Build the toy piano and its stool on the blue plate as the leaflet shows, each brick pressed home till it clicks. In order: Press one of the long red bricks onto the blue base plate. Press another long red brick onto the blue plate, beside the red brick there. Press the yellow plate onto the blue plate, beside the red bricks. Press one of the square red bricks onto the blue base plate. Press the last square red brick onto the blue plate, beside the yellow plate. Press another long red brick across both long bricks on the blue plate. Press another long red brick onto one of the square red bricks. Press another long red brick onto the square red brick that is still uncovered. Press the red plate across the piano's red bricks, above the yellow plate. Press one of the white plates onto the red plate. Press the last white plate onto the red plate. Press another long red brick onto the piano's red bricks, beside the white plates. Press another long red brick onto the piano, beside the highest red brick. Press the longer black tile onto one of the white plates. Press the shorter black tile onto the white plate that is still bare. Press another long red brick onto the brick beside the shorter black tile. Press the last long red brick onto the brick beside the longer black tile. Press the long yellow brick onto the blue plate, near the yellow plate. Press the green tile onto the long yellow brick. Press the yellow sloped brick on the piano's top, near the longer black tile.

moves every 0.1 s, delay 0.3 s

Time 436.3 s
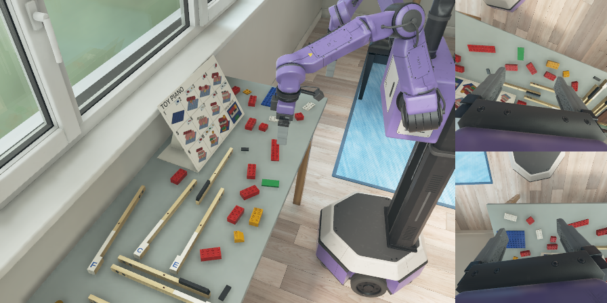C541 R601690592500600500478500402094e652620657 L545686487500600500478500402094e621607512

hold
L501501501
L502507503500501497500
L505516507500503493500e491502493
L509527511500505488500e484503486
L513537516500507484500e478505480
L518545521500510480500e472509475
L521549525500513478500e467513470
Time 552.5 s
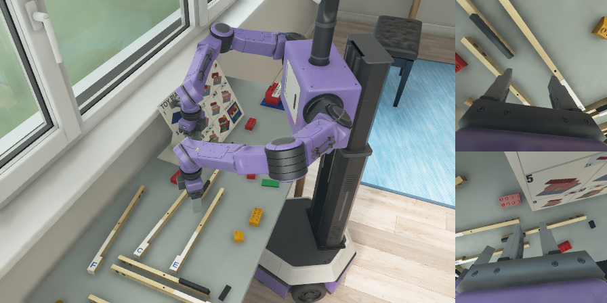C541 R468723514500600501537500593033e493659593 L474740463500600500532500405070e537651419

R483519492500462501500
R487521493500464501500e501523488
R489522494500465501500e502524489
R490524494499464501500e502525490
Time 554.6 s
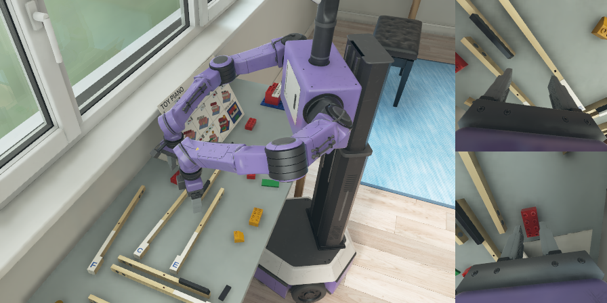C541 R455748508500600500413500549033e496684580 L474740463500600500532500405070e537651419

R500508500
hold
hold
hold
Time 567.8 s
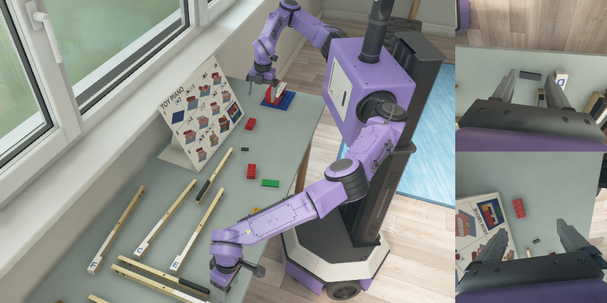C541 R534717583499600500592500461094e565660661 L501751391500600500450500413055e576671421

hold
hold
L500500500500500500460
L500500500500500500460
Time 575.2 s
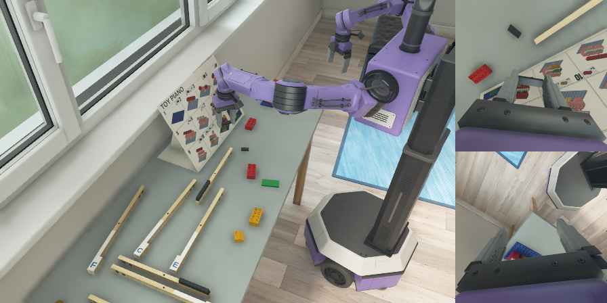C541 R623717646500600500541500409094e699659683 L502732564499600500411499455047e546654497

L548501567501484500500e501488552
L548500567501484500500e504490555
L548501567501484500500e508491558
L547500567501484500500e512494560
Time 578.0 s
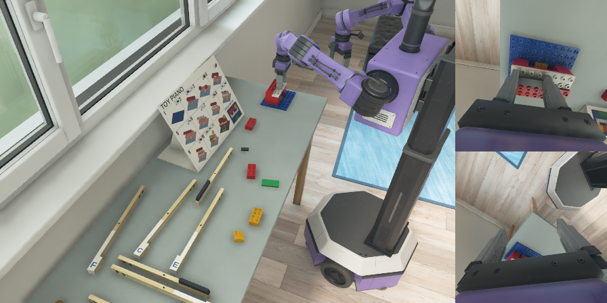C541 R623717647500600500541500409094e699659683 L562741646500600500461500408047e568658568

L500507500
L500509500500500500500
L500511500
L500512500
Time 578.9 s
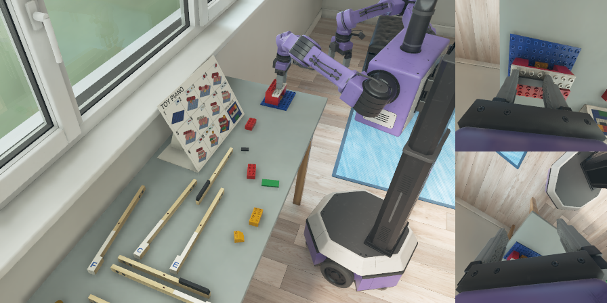C541 R624717646500600500541501409094e699659683 L562741646499600501461500408047e569658568

L501497501
L501498500
L501500500
L499501500
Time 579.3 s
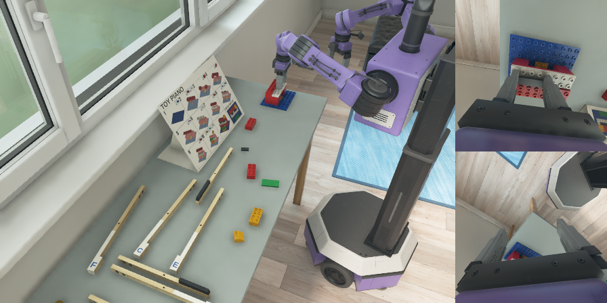C541 R623718647500600500541500409094e699660683 L562741647500600500461500408047e569657568

hold
L499502500
L500503500
L500504500
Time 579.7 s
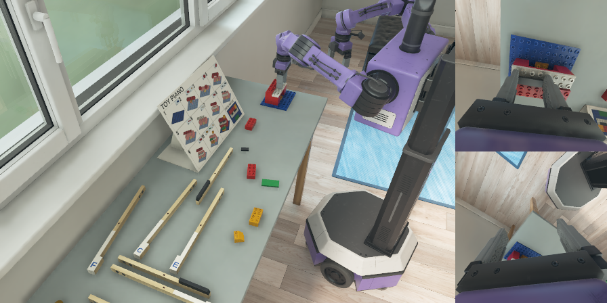C541 R623717647500600500541500409094e699659683 L562741647500600500461500408047e569657568

L500506500
L500508500
L500510500
hold
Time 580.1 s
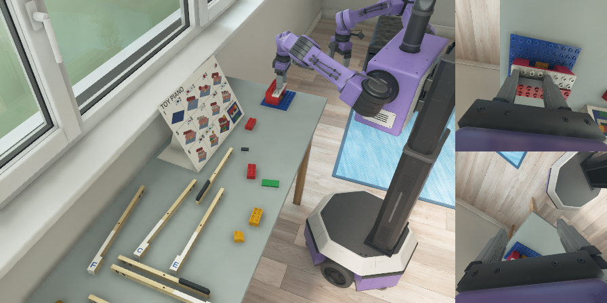C541 R623717646500600500541500409094e699659683 L562741647500600500461500408047e569658568

hold
hold
L500504500
L500501500
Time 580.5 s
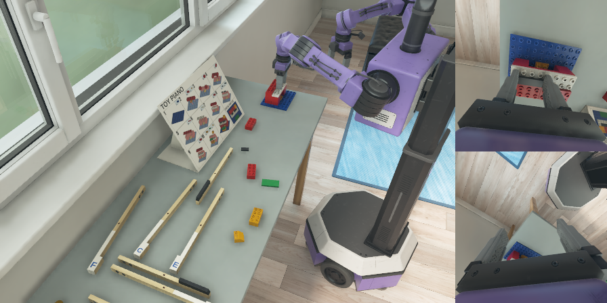C541 R624717646500600500541500409094e699659683 L562742647500600500461500408047e569658568

L500500500
L500500500500501500510
L500500500500501500507
hold
hold
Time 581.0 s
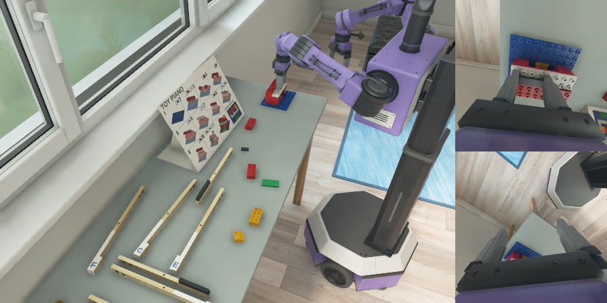C541 R623717646500600500541500409094e699659683 L562742647500600500461500408057e569658568

L500499500
L500495500
L500492500e498497497
L500492500e498498497
hold
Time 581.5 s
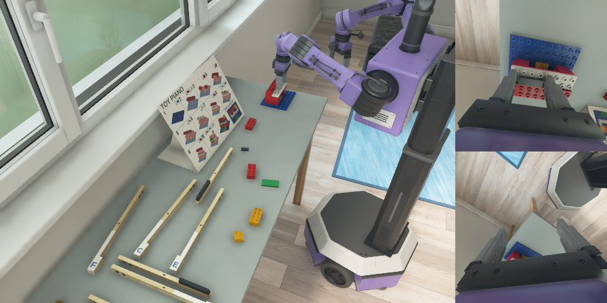C541 R623717647500600500541500409094e699659683 L562742647500600500460500408054e569658568

hold
hold
L500500500
L500500500500500500460
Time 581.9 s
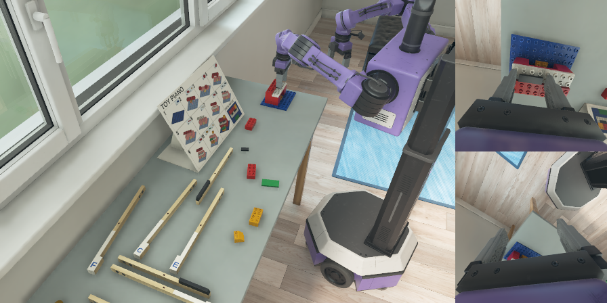C541 R623717646500600500541500409094e699659683 L562739647500600500460500408054e568657568

L500500499500500500460
L500500500500500500461
hold
L500500500
hold
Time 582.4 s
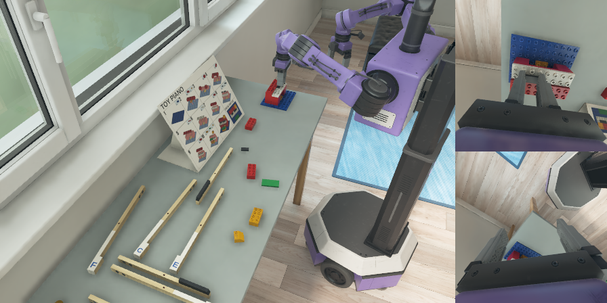C541 R623717647500600500541500409094e699659683 L562739647500600500460500408014e568657567

L500501500
L500504500
L500507500
L500508500
L500509500
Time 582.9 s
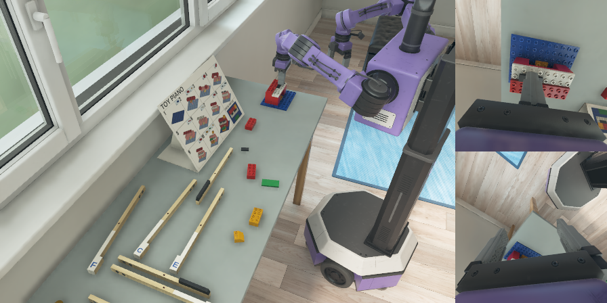C541 R623717646500600500541500409094e699659683 L562739647500600500460500408000e568657568

L500510500
L500511500
hold
hold
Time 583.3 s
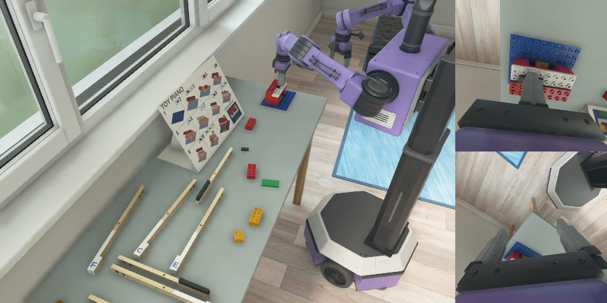C541 R624717646500600500541500409094e699659683 L562741647500600500460500408000e569658568

L500505499
L500500499
L500496499
L499493498
L497489493500502500500
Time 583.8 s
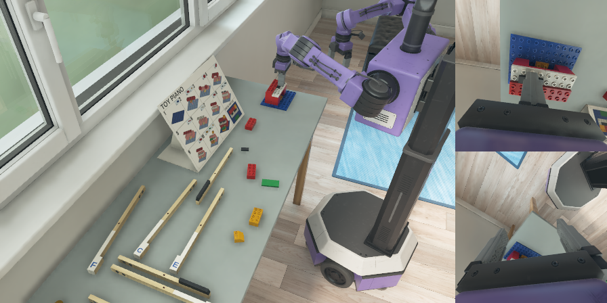C541 R624717646500600500541500409094e699660683 L562741647499600500460500408000e569658568

L494489485500506500540
L486491468500512500500e476484470
L478494450500517500500e467481456
L472497436500521500500e462482442
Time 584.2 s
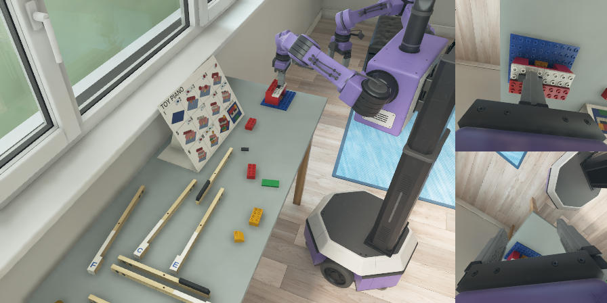C541 R623717647500600500541500409094e699660683 L562740646500600500460500408000e568657567

L469499428500524500500e464484435
L469501425500525500500e468489431
L469502424499526500500e473495429
L469503424499526500500e479500428
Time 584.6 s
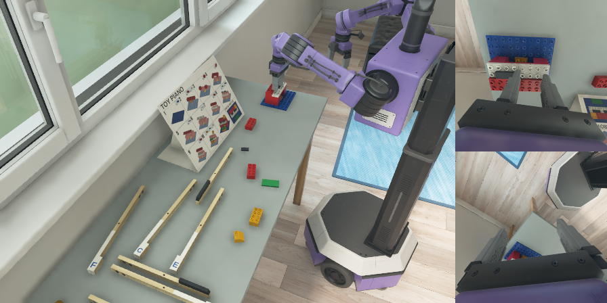C541 R623717647500600500541500409094e699659683 L554737629499600500442500419040e555649549

L468504424499526500500e484505427
L468505423499525500500e490508426
L468505423499525500500e495513427
L468505423499525500500e501516428
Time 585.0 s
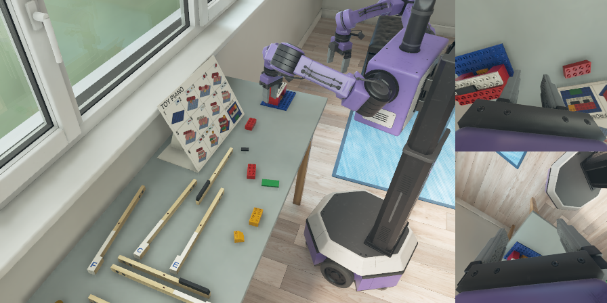C541 R623717647500600500541500409094e699659683 L543738605499600501420500439040e547648524

L467505424499526500500e507519429
L467505424499526500500e513521431
L468506424499525500500e517523437
L471509430499523500500e519523445
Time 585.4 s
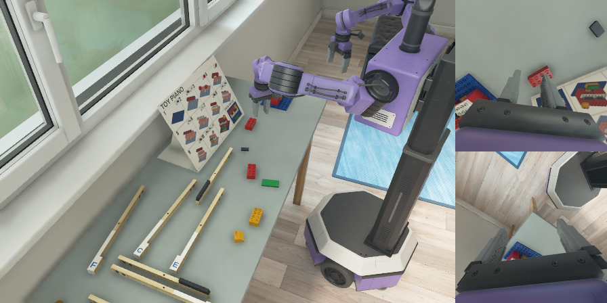C541 R623717646500600500541500409094e699659683 L532739579500600501406500465040e546653499

L475513440499521500500e518523456
L483517457498516500500e512518473
L490518474498511500500e505511489
L495513489499506500500
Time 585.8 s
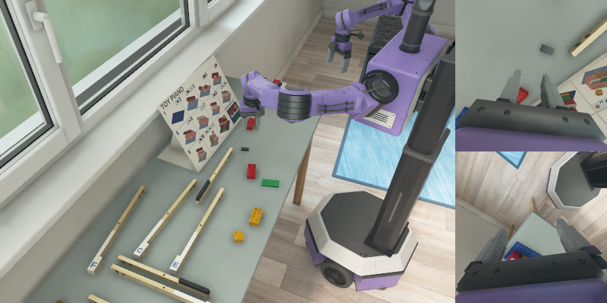C541 R623717646500600500541500409094e699659683 L521741555500600501400500493040e552660479

L498507496
L499502499
hold
hold
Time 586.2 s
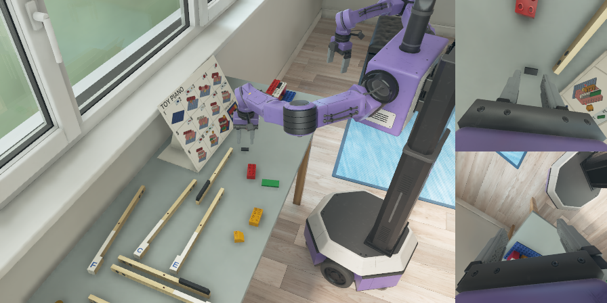C541 R623717646500600500541500409094e699659683 L518746547500600500400500506040e553663476

hold
L500509500
L501519499500499501500
L501525499
L501524499
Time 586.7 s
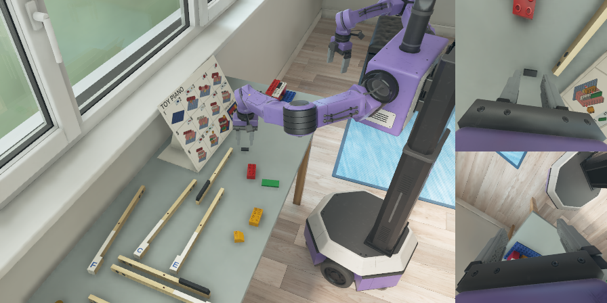C541 R623717646500600500541500409094e699659683 L517747547500600500400500506040e553663476

L500518500
L500511500
L500505500500500500500
hold
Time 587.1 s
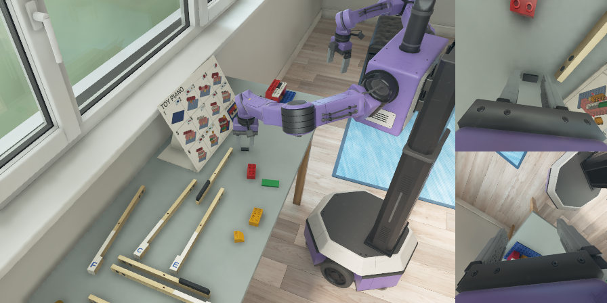C541 R623717646500600500541500409094e699659683 L518754546500600500400500505040e552664478

hold
L500500500500500500460
hold
hold
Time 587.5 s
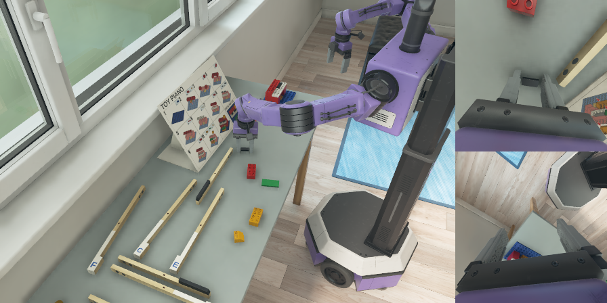C541 R623717646500600500541500409094e699659683 L518756546500600500400499505040e552665479

hold
L500498500
L500490500
L501480502500499500500
L504467509500496500500
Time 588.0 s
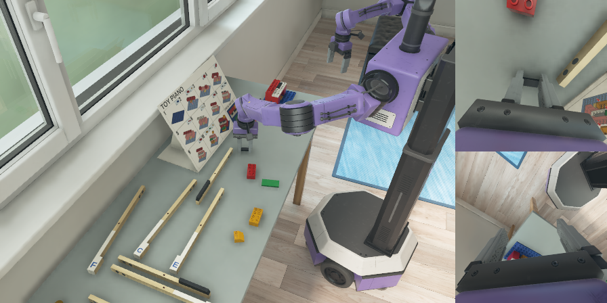C541 R623717646500600500541500409094e699659683 L517756546499600500400499505031e552665479

L509460519500492500500
L517464537500485500500e492483520
L524474554500479499500e485479538
L530483568500474499500e481477555
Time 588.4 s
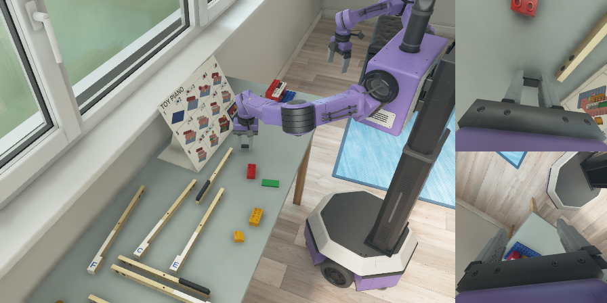C541 R623717646500600500541500409094e699659683 L518749548499600500400499502031e552662478

L533489575500471499500e483474565
L535491578500470500500e487476572
L535492579501470500500e493479575
L536492580501470500500e500482577
